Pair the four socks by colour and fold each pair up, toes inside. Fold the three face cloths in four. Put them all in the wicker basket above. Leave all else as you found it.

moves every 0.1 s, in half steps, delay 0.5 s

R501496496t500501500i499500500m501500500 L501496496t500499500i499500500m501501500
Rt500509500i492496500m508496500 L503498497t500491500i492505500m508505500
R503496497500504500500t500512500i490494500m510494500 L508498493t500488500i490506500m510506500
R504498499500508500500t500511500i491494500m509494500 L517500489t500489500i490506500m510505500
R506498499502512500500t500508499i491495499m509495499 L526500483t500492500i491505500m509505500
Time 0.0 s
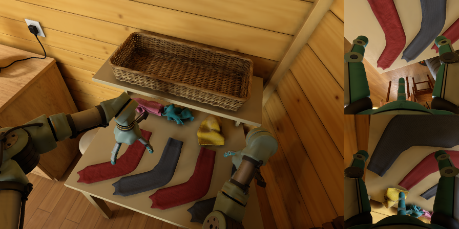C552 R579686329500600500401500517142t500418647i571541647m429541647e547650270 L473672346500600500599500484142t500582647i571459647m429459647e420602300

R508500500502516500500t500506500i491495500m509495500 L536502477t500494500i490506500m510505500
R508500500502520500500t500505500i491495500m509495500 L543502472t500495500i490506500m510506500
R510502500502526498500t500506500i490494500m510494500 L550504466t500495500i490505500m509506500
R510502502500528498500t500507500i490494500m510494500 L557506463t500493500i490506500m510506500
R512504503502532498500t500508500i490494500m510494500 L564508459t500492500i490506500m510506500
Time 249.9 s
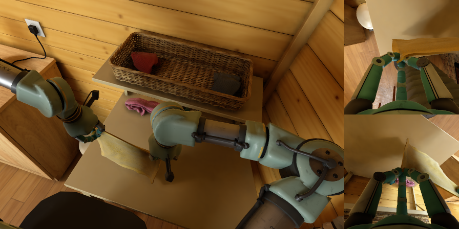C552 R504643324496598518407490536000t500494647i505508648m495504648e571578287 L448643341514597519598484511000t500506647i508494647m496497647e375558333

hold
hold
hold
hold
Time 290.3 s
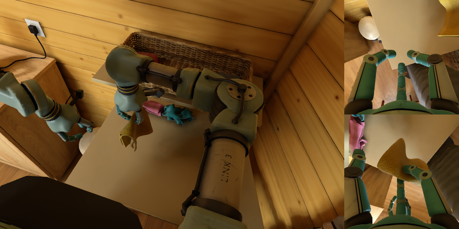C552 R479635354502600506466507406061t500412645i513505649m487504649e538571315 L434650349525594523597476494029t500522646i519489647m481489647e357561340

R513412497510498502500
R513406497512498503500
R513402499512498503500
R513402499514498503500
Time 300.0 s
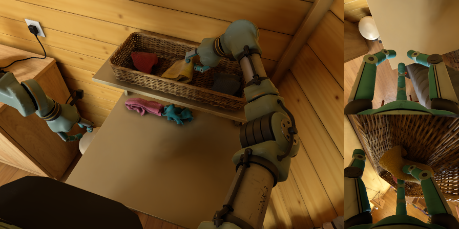C552 R528611403459576551453531417060t500412645i512504648m487505649e557582304 L434650349525594523597476494029t500522646i519489647m481489647e357561340

R486450499504502499500
R484454501504502499500
R482460500
R479464502504502501500
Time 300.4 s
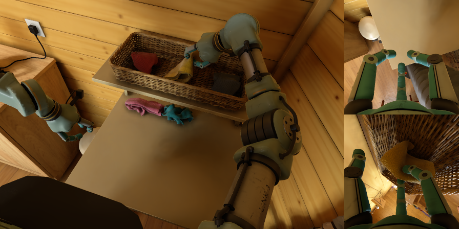C552 R527606404460575553452532418060t500412645i512504648m487505649e557580304 L434650349525594523597476494029t500522646i519489647m481489647e357561340

R477470503
R470472506503502503500
R461474508
R455474509503502503500
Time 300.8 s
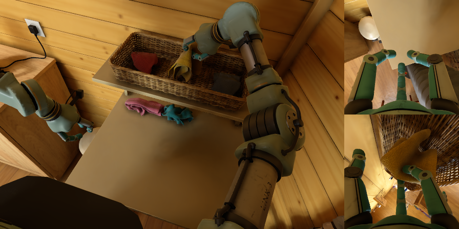C552 R524598404462574555451534420060t500412645i512504648m487505649e557576305 L434650349525594523597476494029t500522646i519489647m481489647e357561340

R449476509
R446478511504502501500
R444478512
R444480512504502501500
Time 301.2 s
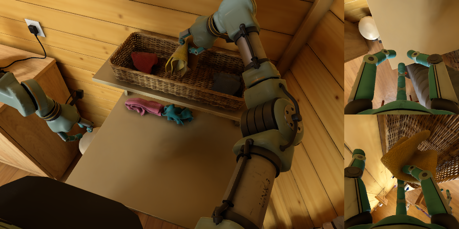C552 R520594406461573556450535421060t500412645i512504648m487505649e555574306 L434650349525594523597476494029t500522646i519489647m481489647e357561340

R444482512502502502500
R446488511
R448490511
R451496510502500500500e461490518
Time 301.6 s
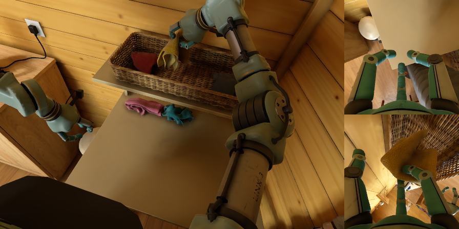C552 R512590408461572558449536422060t500412645i512504648m487505649e551572309 L434650349525594523597476494029t500522646i519489647m481489647e357561340

R451500510
R451506510
R453510508
R461510508
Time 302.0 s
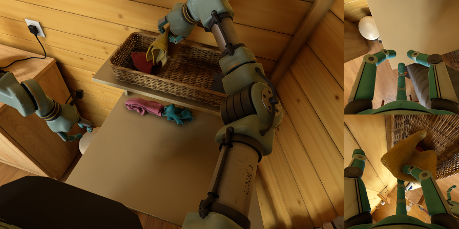C552 R503588411461571559448536422060t500412645i512504648m487505649e545570312 L434650349525594523597476494029t500522646i519489647m481489647e357561340

R472510504
R484504501
hold
hold
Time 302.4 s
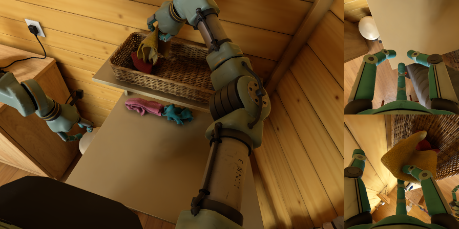C552 R494588413461571559448536423060t500412645i512504648m487505649e539569314 L434650349525594523597476494029t500522646i519489647m481489647e357561340

hold
hold
hold
hold
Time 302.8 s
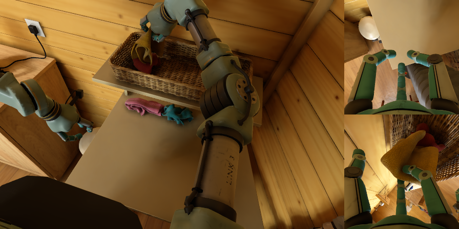C552 R489590415461571559448536423060t500412645i512504648m487505649e535569316 L434650349525594523597476494029t500522646i519489647m481489647e357561340

R503504495
R508512493
R516524491498498502500
R523534491
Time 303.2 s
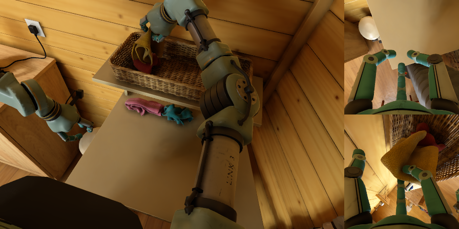C552 R489590415461571559448536423060t500412645i512504648m487505649e535569316 L434650349525594523597476494029t500522646i519489647m481489647e357561340

R527542487496498501500
R530544486498498502500
R530540486498498502500
R530532486
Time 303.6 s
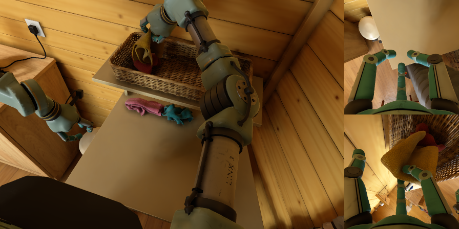C552 R489592415461571559448536423060t500412645i512504648m487505649e535570316 L434650349525594523597476494029t500522646i519489647m481489647e357561340

R530520486
R530510486
R532504486
R534502487
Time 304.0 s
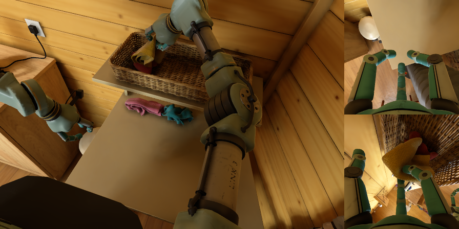C552 R494599414460572557449534421060t500412645i512504648m487505649e538574315 L434650349525594523597476494029t500522646i519489647m481489647e357561340

R534502485
R536502485
R536500485
R534500485
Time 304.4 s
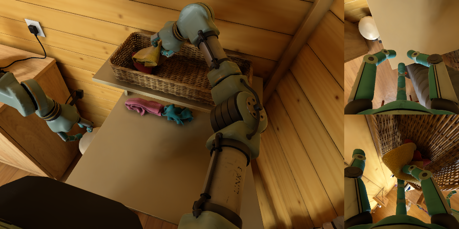C552 R498603412460572557449534421060t500412645i512504648m487505649e542578313 L434650349525594523597476494029t500522646i519489647m481489647e357561340

R534500487
R532500486
R532500486
R534502487498498500500
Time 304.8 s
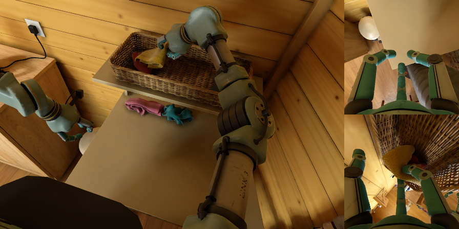C552 R504604410460572557449534421060t500412645i512504648m487505649e546579311 L434650349525594523597476494029t500522646i519489647m481489647e357561339

R535504487
R537504488
R537504488498498500500
R537504488496498499500
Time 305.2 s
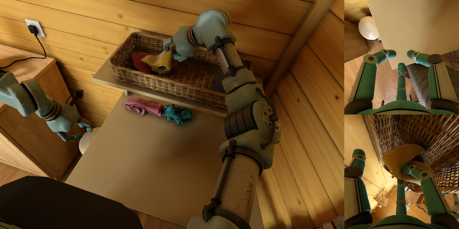C552 R509604409460572557449534421060t500412645i512504648m487505649e549580309 L434650349525594523597476494029t500522646i519489647m481489647e357561339

R535504487
R533504489496498499500
R529502490496498499500
R524502491
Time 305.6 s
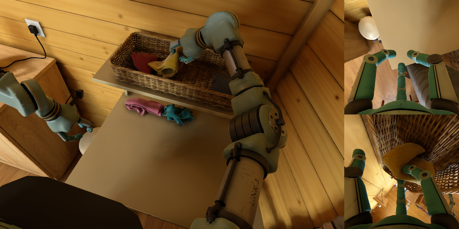C552 R515605407459572556450533420060t500412645i512504648m487505649e552581307 L434650349525594523597476494029t500522646i519489647m481489647e357561339

R518500492498498502500
R514500493
hold
hold
